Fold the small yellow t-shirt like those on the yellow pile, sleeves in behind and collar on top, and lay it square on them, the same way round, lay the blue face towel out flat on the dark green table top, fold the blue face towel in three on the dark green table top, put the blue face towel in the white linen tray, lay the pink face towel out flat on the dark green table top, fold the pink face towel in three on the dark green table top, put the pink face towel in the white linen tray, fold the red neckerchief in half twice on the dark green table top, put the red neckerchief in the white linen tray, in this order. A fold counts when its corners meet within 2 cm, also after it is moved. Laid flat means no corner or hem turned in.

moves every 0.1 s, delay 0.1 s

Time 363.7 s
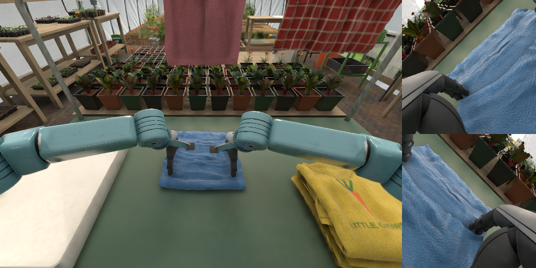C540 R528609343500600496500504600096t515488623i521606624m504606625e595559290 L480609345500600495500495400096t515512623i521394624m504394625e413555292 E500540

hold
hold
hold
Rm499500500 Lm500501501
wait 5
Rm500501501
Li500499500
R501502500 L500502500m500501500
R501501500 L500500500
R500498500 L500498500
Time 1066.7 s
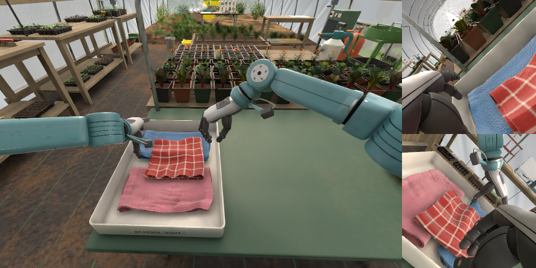C540 R513589347496600500400496503013t515533624i521561626m504561625e585545296 L452602356496598520503521402096t511495626i526361603m504388625e396541282 E500540

L501505504
L501504504
L501504504
L501503503
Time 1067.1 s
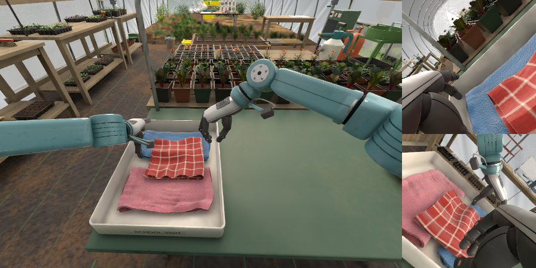C540 R513589347496600500400496503013t515533624i521561626m504561625e585545296 L452604358496598520503521402096t511496626i526361603m504388625e397543283 E500540

L500502502
hold
hold
L500499499
L500497499
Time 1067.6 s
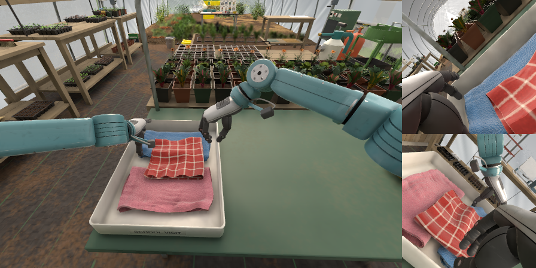C540 R513589347496600500400496503013t515533624i521561626m504561625e585545296 L453604359496598520503521402096t511496626i526361603m504388625e397543283 E500540

L500494498
L500492498
L500491497
L501491496
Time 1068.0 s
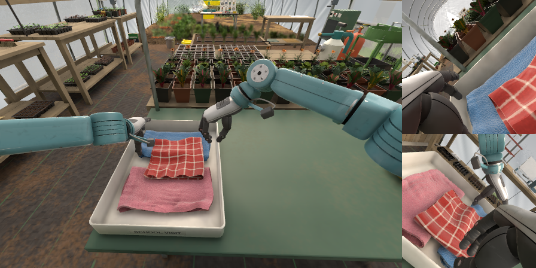C540 R513589347496600500400496503013t515533624i521561626m504561625e585545296 L453602358496598521503521402096t511495626i526361603m504388625e397542283 E500540

L501492496499500500500
L500492496498501500500
L500493495498501500500e498491498
L500494494497500500500
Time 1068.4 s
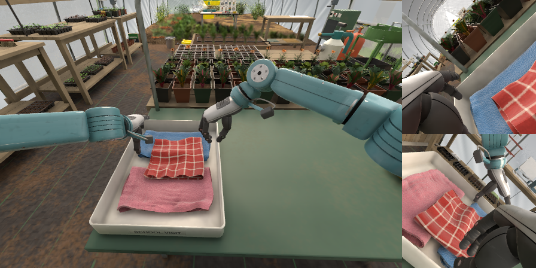C540 R513589347496600500400496503013t515533624i521561626m504561625e585545296 L453599356496598519503519402096t511495626i526361603m504388625e396540282 E500540

L499495493497499500500
L499495494497500500500
L499497495
L500498497499500500500
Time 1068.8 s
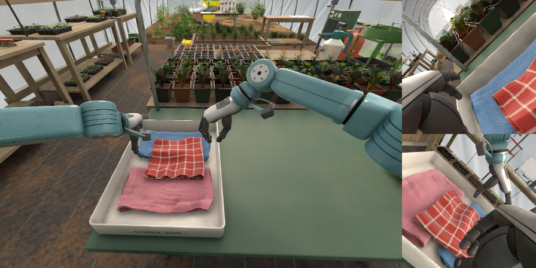C540 R513589347496600500400496503013t515533624i521561626m504561625e585545296 L453596353496599515503515401096t511495626i526361603m504388625e395537281 E500540

hold
L500499500
hold
hold
